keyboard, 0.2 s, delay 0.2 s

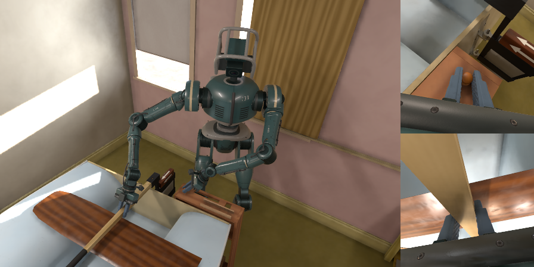R -353 1169 931, -25 83 -49, 89 0 -46, 24. L -44 1178 1117, -69 73 1, 2 0 100, 17. Base. Camera 1873, 2 58 82, 100 -4 0

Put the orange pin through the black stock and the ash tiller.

R> d2 r8 w4 z43 L> r29 x17
